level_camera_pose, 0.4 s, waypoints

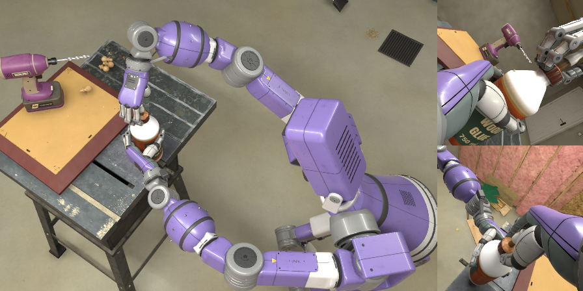R -179 1216 781, 8 99 -8, -38 -4 -92, 28, tips 16 26 124, 21 70 126, 4 68 125, -12 64 122. L -176 1308 791, 22 0 98, 98 -1 -22, 68, tips 15 -3 125, 20 -85 125, 3 -85 125, -13 -86 122. Camera 2325, 2 87 49, 100 -2 0
R455804445508599492462496408028t500500500i500500500m500500500r500500500 L456827448522500598598499478068t500500500i500500500m500500500r500500500

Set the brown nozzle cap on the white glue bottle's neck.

R456804445505599491430497429012t504542480i498470488m500485495r500499500 L456827448506501600600500494052t501461497i500529495m501516496r501510500
